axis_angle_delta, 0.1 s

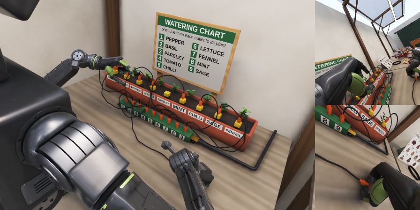R 402 -338 0, -1 0 -100, 94 -33 -1, 5, tips 18 27 106, 19 51 108, 6 45 63, -10 42 56, -22 41 51. L 489 67 254, 18 -75 -64, -39 54 -74, 23, tips 15 -20 124, 15 -73 125, 7 -43 74, -10 -40 66, -21 -39 60. Base. Camera -101 -469 664, 70 45 -56, 58 -81 8

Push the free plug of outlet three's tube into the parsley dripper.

right position: 0.2 1.0 2.4; rotation: 0.55 0.15 0.82 3.6; gripper: 0.0; thumb: -0.1 0.2 -0.2; index: 0.2 -0.8 -0.5; middle: 0.0 0.0 0.0; ring: 0.0 0.0 0.0; little: 0.1 0.0 0.1
left position: 0.0 0.0 0.0; rotation: -0.34 -0.42 0.84 0.1; thumb: 0.0 0.0 0.0; index: 0.0 0.0 0.0; middle: 0.0 0.0 0.0; ring: 0.0 0.0 0.0; little: 0.0 0.0 0.0
base: 0.0 0.0 0.0
